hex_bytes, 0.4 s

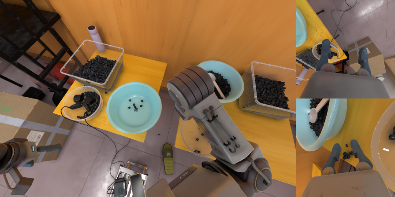R 297 601 245, 53 69 49, 23 44 -87, 24. L -340 401 -22, 0 100 0, -85 0 -52, 72. Base. Head -32 66. Camera 665, 0 91 41, 100 0 0

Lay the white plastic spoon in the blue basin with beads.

7CA9D67756B17F181AA93800800800800800800000800800800800800
